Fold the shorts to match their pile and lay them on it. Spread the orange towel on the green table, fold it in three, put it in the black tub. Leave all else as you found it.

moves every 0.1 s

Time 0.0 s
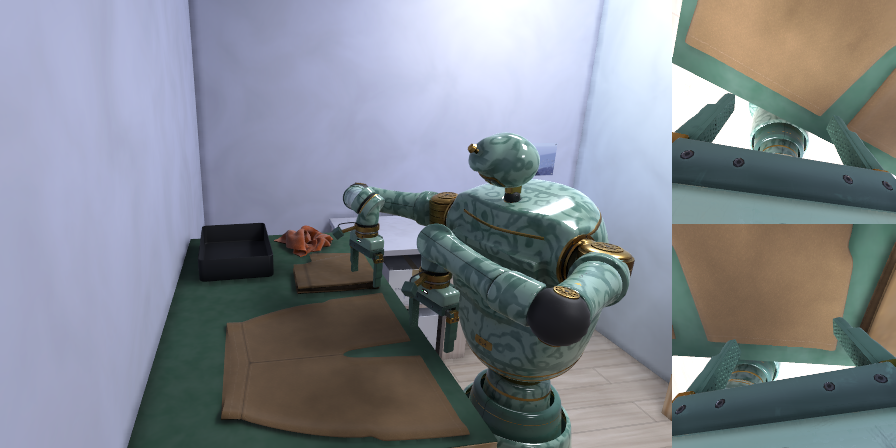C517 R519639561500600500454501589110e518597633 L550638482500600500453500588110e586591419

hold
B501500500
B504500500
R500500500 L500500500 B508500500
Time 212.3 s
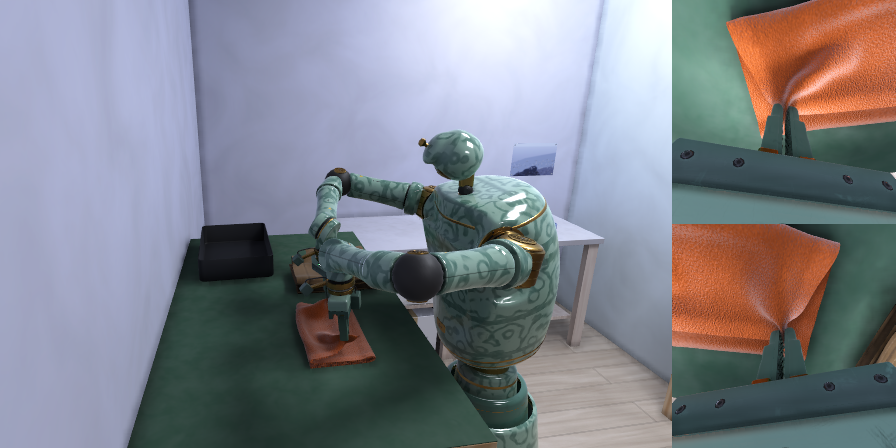C517 R495657562508600501449503586004e501585632 L504657511509600502518497598005e535586448

R513508502500496497500 L512508502501504498500
R513508502500496497500 L513508502501504498500
R513508502500496497500 L514508502501504497500
R512507502500496498500 L512507502501504497500
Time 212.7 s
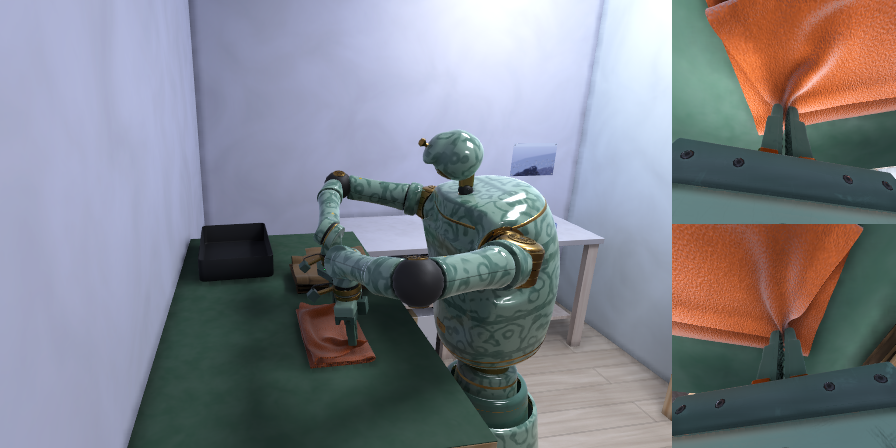C517 R501661563512599502444505583004e501587632 L510661511513599503524494597005e535589448

R511505502500496498500 L511505502500504498500
R508503502 L508503502500503499500
R505502501500499499500 L505502501
hold
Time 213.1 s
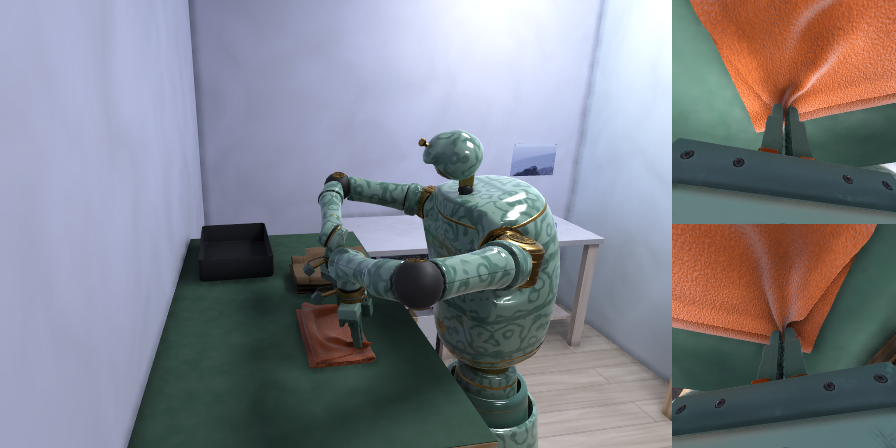C517 R503662564514599502442506581004e501588632 L513662512514599502527494596005e535590448

hold
hold
R502500501 L502500500
R503500501499499500500 L504500500
R506501502 L506501501
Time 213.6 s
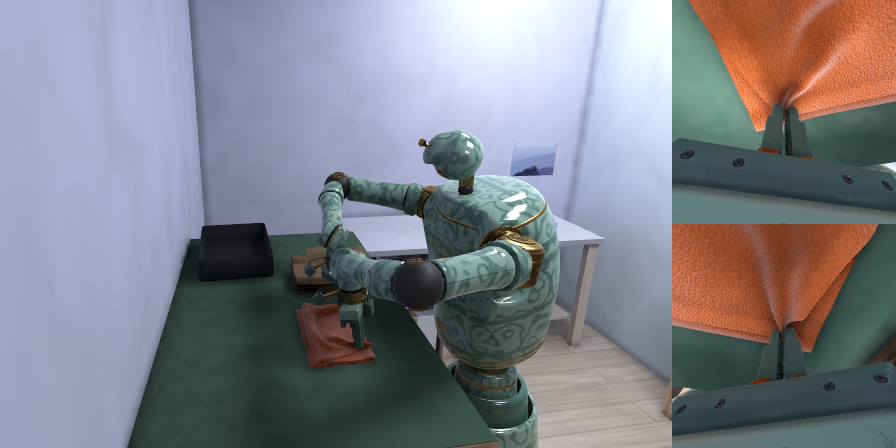C517 R504663564514599502441507581004e501589633 L514663512514599502527494596005e535590447

R508501502 L507501501
R506501502 L506501500
R504500501 L504501500500501500500
hold
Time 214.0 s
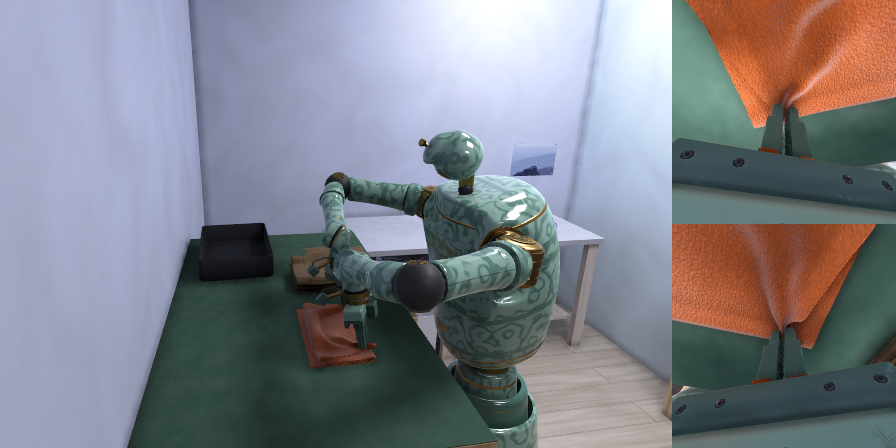C517 R506663565514599502441507581004e501589634 L515663512514599502528494596005e535591447

hold
L501499500
hold
R501500500500500501490 L501499500500500500508
R501500501
R500499502500500500510 L501500498500500500510
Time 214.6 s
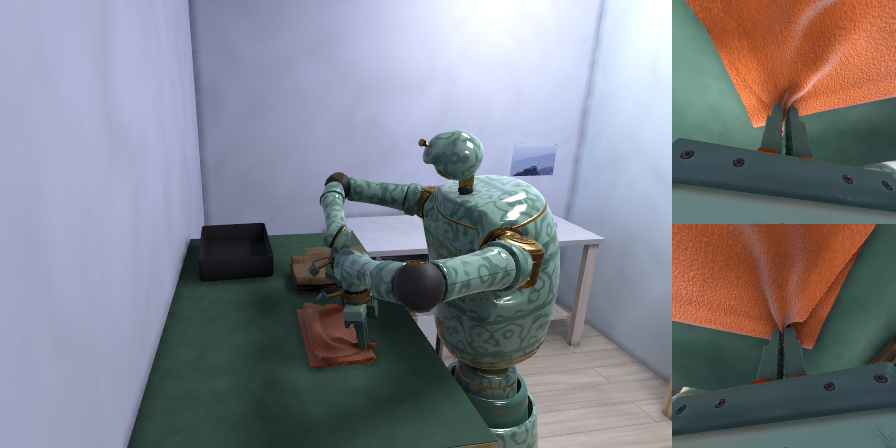C517 R507663565513599502442506581004e501589634 L516663512514599502528494596006e535590447

R500499504 L501500496500500500508
R500499505501500500514 L502499495500500500512
R500499506 L502499495
R500499505500500500514 L502499495500499501521
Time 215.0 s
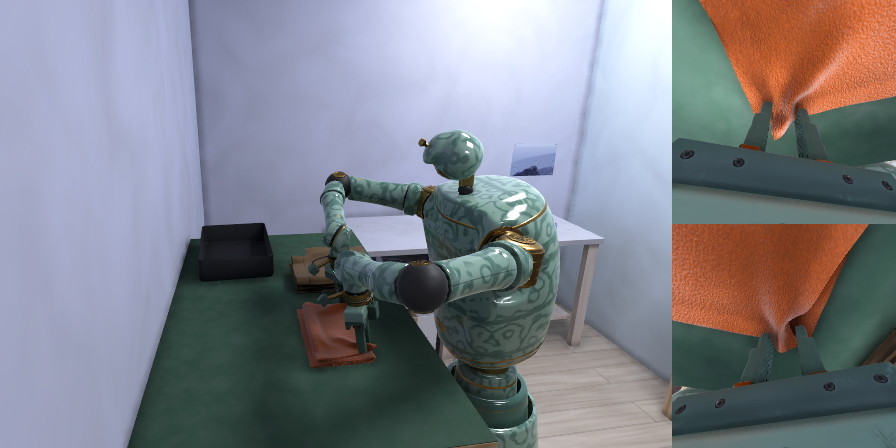C517 R506663567514599503442506581028e502588635 L516663510514599502528494596028e536590445

R500500504500500500500 L501499496
R500499502501500501506 L501498497500500500506
R500496501501502501500 L501496499500499500500
R501492499500503501505 L500492501500497501505
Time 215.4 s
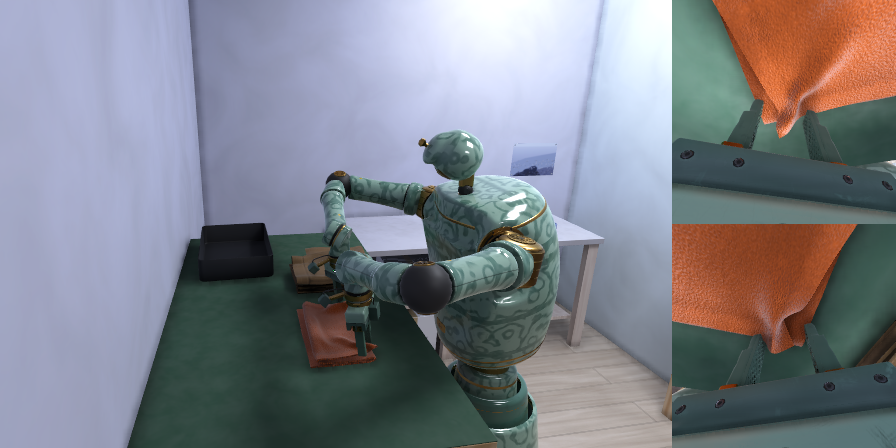C517 R506662568513599503442505582048e502588636 L516662509513599503526494596048e538590444

R501487498500504502500 L499487502499496502500
R500483497500504503505 L499483503499495502504
R498482497500506503500 L498483503499493503500
R497484498500509503504 L497484502499491503504
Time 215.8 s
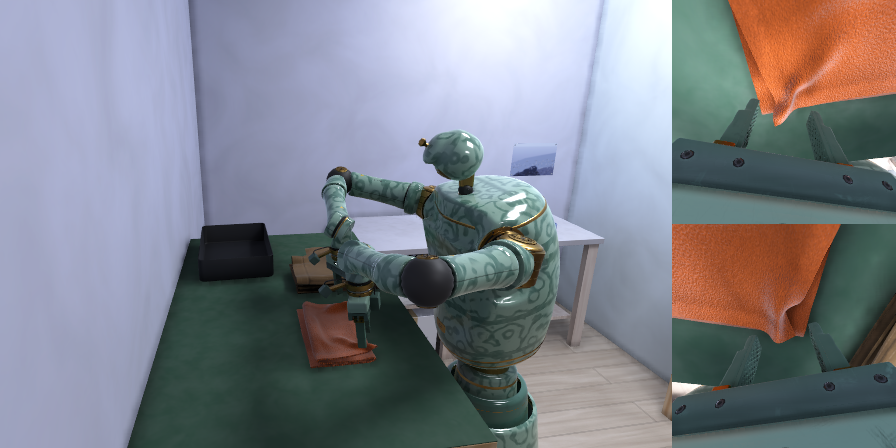C517 R506656567509600502448503586058e503584636 L516656510510599502519496598057e538586444

R494484498500512503500 L494484501498489503500
R491484498500513504504 L491484499498487503505
R488484498500514504500 L488484498499486504500
R487485497500514504503 L486484497499486504503
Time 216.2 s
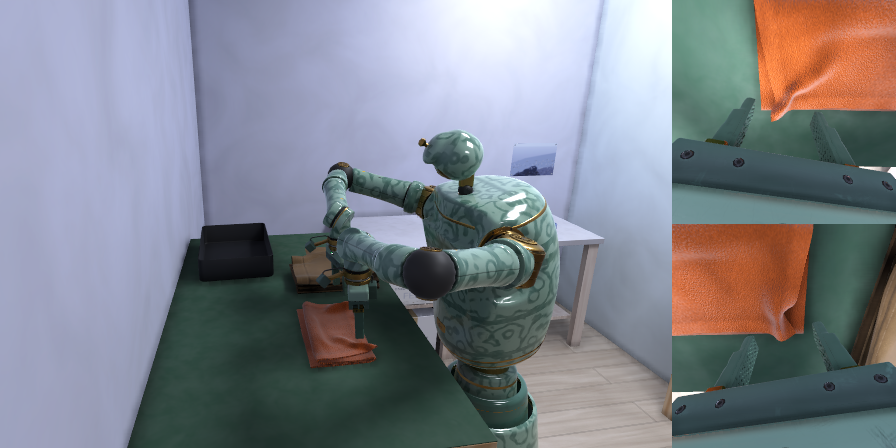C517 R502649566504600501466501594066e504581637 L512649510504600502500498600066e539583444

R486486498500512503500 L486486497499488503500
R487487499500510503500 L487488497499490503500
R490491499500507502500 L491491498499493502500
R494495499501504501500 L494494499499496501500
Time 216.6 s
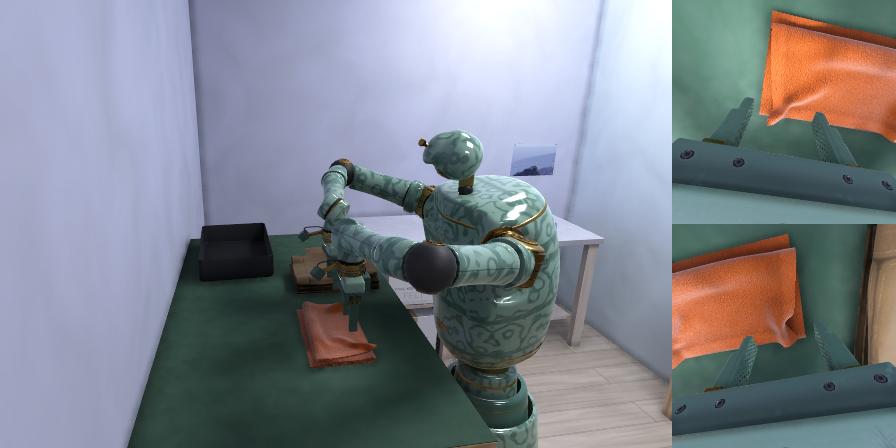C517 R496644565500600500481500598069e504578637 L506644508500600501484499599069e539580444

R498497499501502501500
R500499500
hold
hold
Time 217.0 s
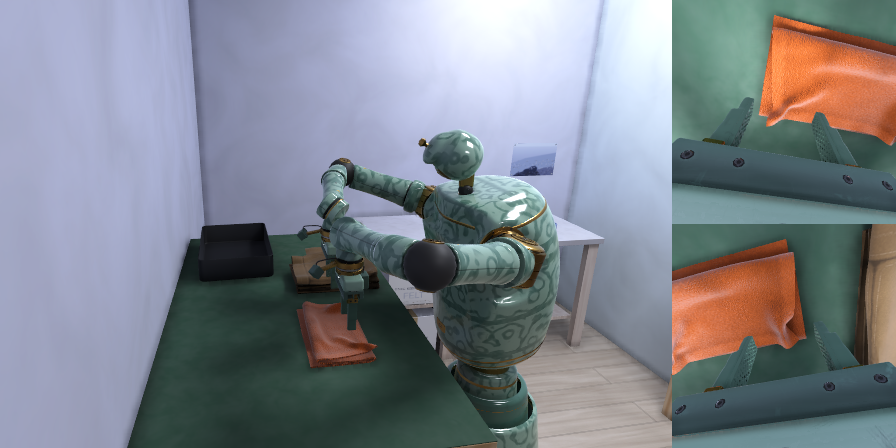C517 R495643565500600501483499598069e504577636 L505643508500600500483500599069e539580445

hold
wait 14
R498500499499500501500 L498500500500499501500
R496502498499500501497 L495502500500499502497
R492504497499500502500 L491505500500500503500
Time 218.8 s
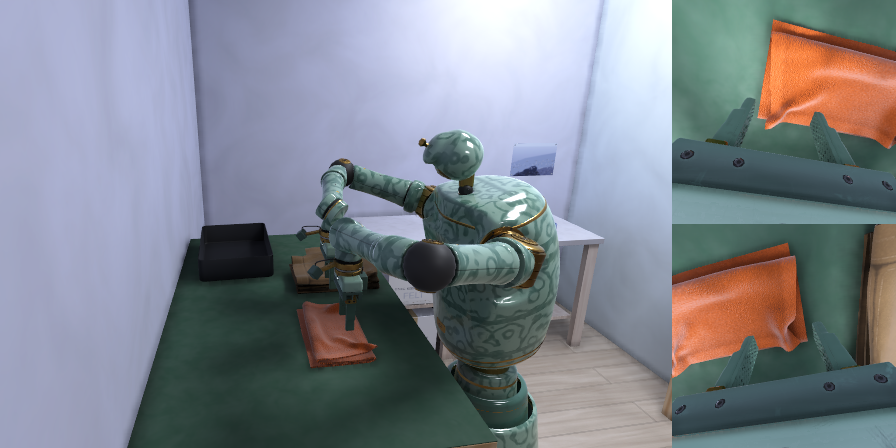C517 R494644564499600500483500598066e504578636 L504644508498600500482500598066e539580445

R488507496499500504497 L487507500499500504497
R486509496499500505500 L485509500499500505500
R486511496499500505497 L485511500499500505496
R487513495498500506500 L486513500499500506500
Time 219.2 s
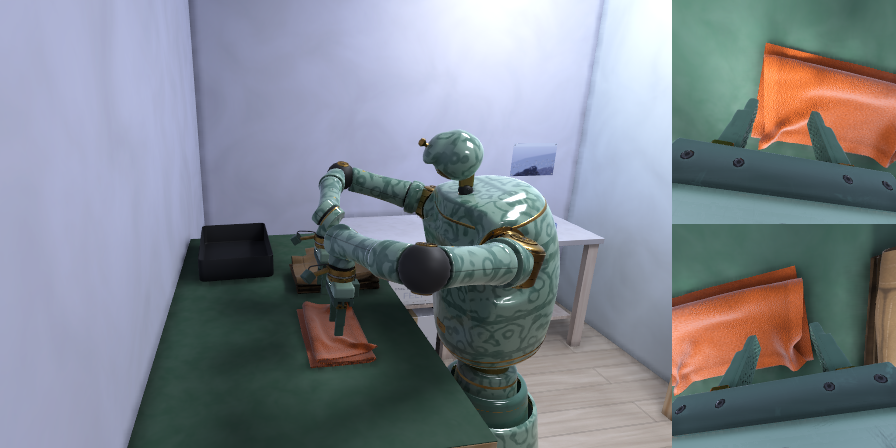C517 R488649562491600499483500598060e503580634 L497649508491600498482500598059e537582447

R489513496498500506500 L488513500499500506500
R491513497499500505500 L491514500500500505500
R493515497 L493515499500500503500
R494516497500500502500 L494516499500500502500
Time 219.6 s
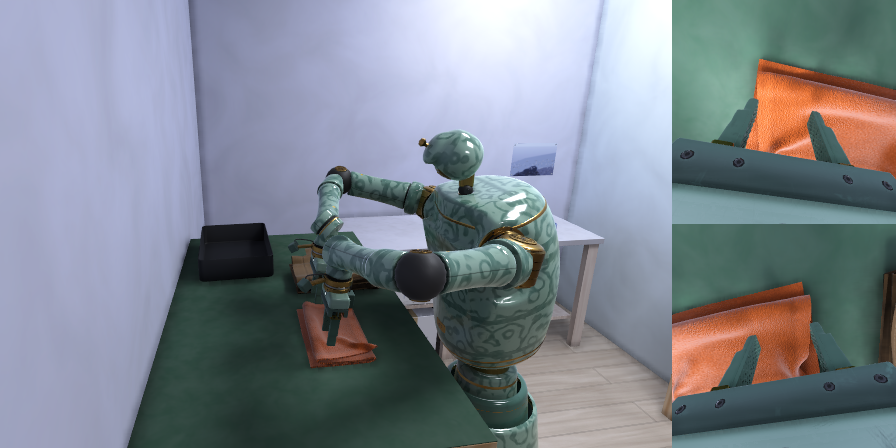C517 R484655561486599497483500599060e502584633 L493655508485599498482500598059e535586447

R495517498499500502497 L495517500500500502497
R497516499499500502500 L497516500500500502500
R499514500 L498514500
R500510500500500501500 L499510500500500501500
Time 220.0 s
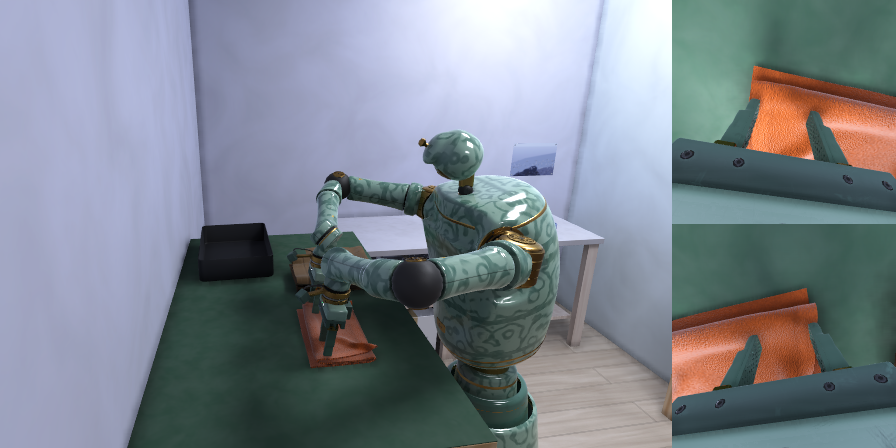C517 R482662561484599497483500599057e501588632 L491662508483599498482499598056e534590448

R500506500 L500506501
hold
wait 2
R501500500 L501500500
R500502500 L501502500
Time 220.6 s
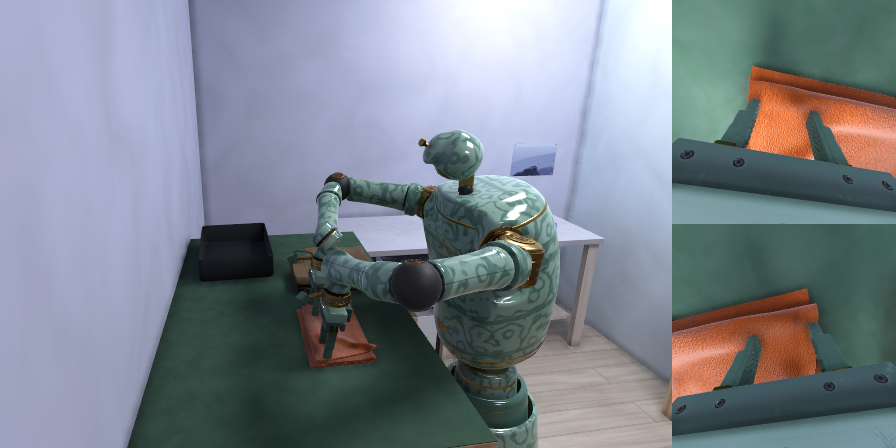C517 R482663560483599497483500599057e501589632 L491663508483598498482499598056e534591448

R500503500 L500503500
R501503500 L500503500
R501503500 L501502500
R501503500 L501503500
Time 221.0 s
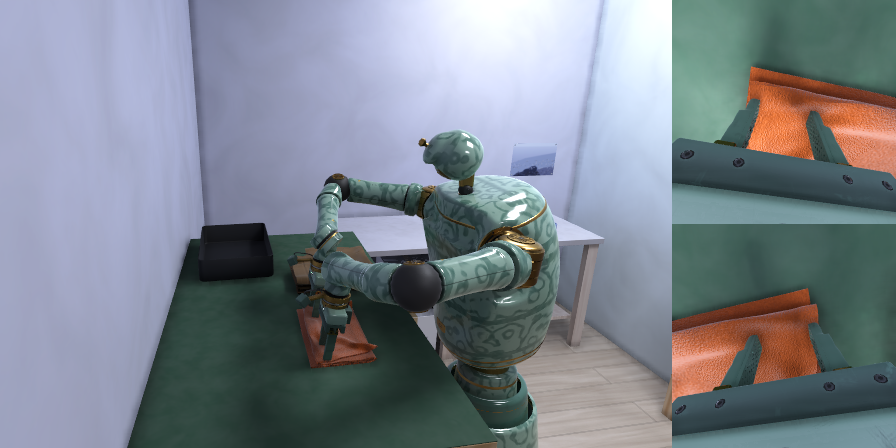C517 R482665560483598497483500599057e501590631 L491665508483598498482499598056e534591448

R500503500
L500502500
R501502500 L500502500
L501503500
hold
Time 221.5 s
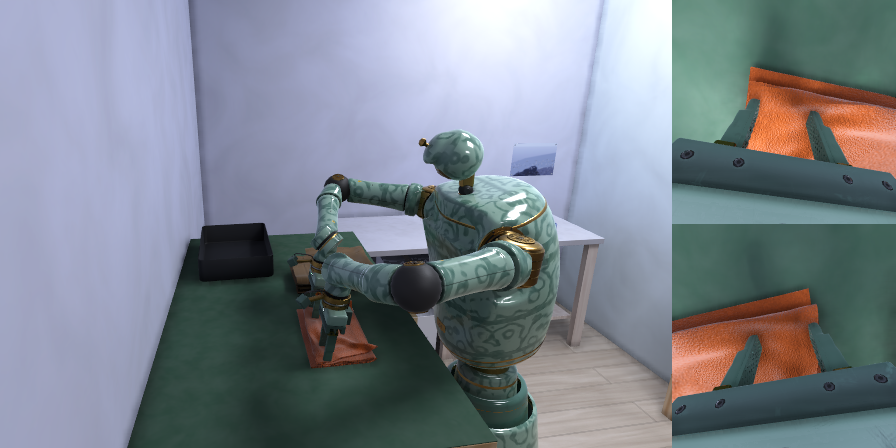C517 R482666560483598497483500599057e501590631 L491665508483598498482499598056e534592448

R500503500
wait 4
R501502499500500500496 L500503501500500500496
R501503498 L500503502
R501503496500500500496 L500503504500500500496
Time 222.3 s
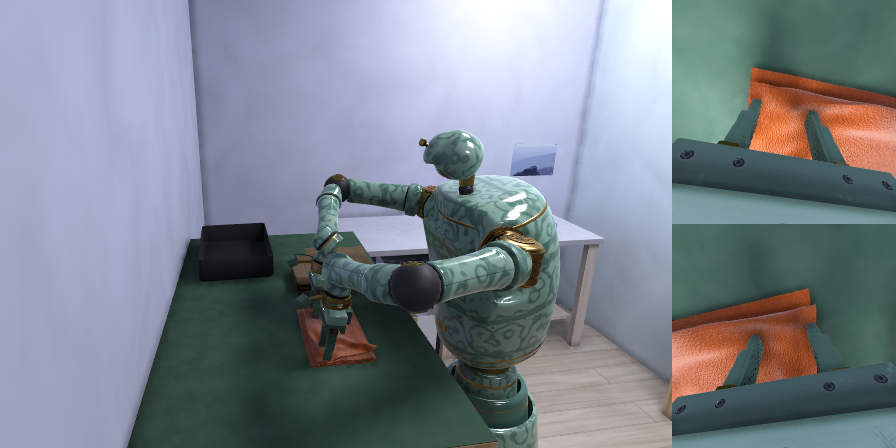C517 R482666560483598497483500599049e501590631 L491665509482598497482499598050e534592448

R501502495 L500503505
R501503496500500500496 L499503505500500499496
R501503496 L499503505
R501503495500500500496 L499503505500500500496
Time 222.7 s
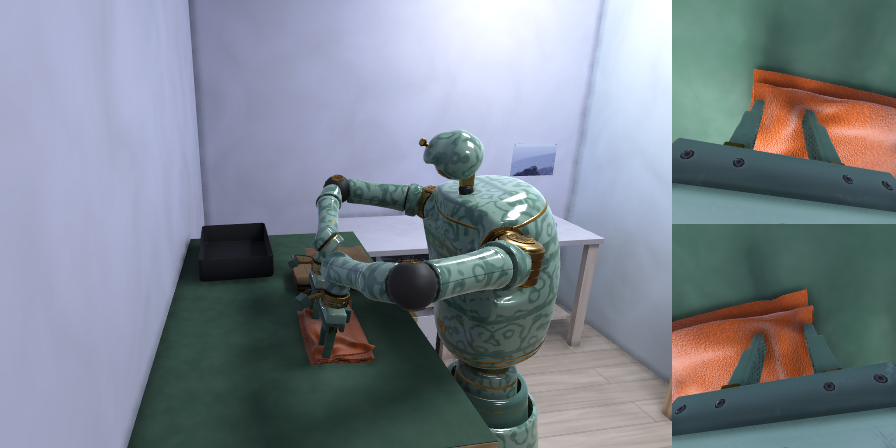C517 R483666558482598497483500599042e500590629 L491665511483598497482500598042e533592450

R501503495 L500503505
R501503495500500499496 L500503504500500500496
R501503495 L499503505
R501503495500500500496 L499503505500500500496
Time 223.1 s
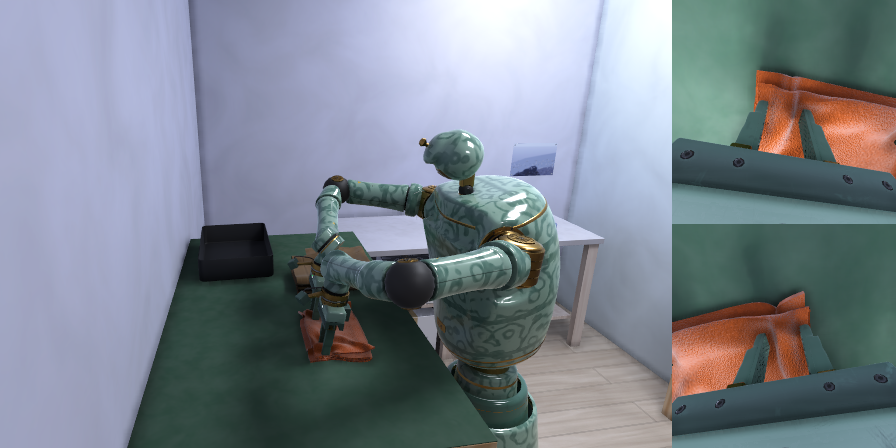C517 R483666556483598497483500599034e500590627 L490665512482598497482500598034e531592452

R501503495 L500503505
R501503497499500500496 L500503504501500500496
R501503498
R501502499500500500496 L500503501500501499496
